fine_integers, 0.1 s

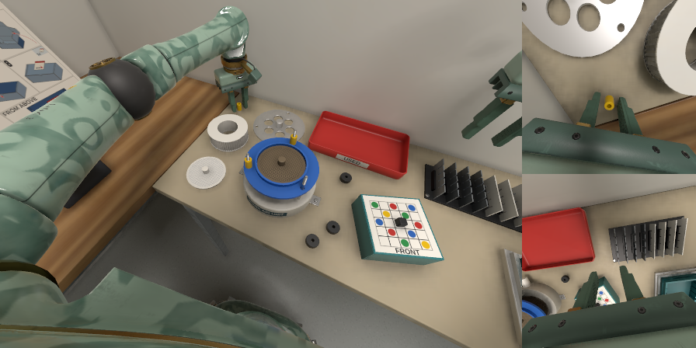R 561 -284 166, 0 1 -100, -9 -100 -1, 37. L 697 249 14, 0 0 -100, -72 69 0, 30. Base. Head 17 56. Camera 205 21 408, 54 17 -83, 30 -95 0
56092,-28387,16624,-31239,1371,-36,3709,69660,24860,1435,-12273,28883,3,3015,0,0,0,3022,9721

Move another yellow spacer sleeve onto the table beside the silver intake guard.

56068,-28392,16650,-31239,1370,-42,3709,69307,24517,2056,-12023,28995,8,3015,0,7,0,3015,9721
